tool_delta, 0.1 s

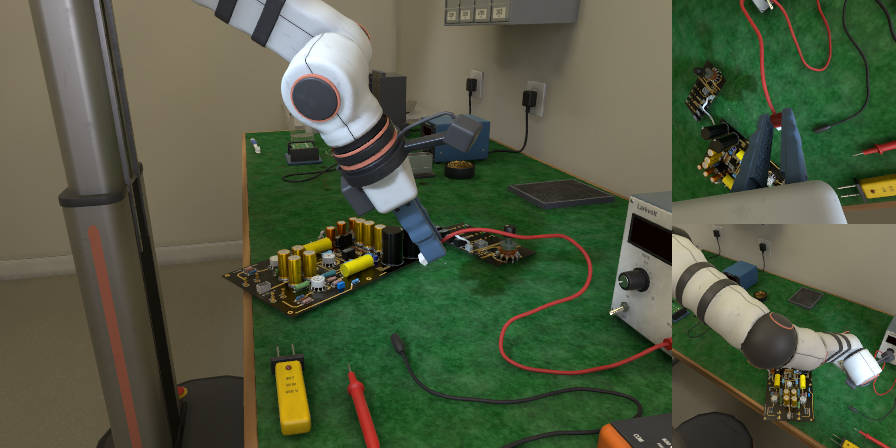R 95 222 523, 51 84 17, 0 20 -98, 16. Camera 328, -1 35 94, 100 3 0

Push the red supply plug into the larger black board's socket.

R487496501495515504493
